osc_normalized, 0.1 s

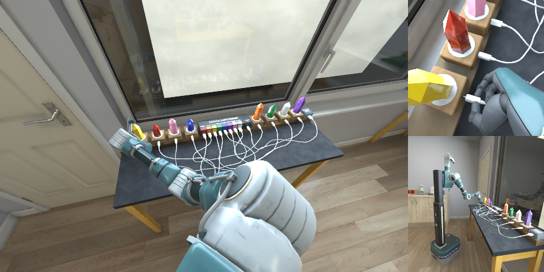R 641 -290 47, 63 1 -78, -60 -62 -50, 1, tips 16 35 106, 19 57 108, 6 45 62, -10 43 56, -22 42 51. Base. Head -58 48. Camera 95 -69 693, 36 -56 -75, -84 -54 0

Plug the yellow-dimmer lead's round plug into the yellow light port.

[0.006, -0.010, -0.001, 0.006, 0.022, -0.014, 0.99, 0.000, 0.000, 0.000, 0.000, -0.006, -0.006, 0.000, 0.000, 0.000, 0.000, 0.000, 0.000, 0.000, 0.000, 0.000, 0.000, 0.000, 0.000, 0.000, 0.000]
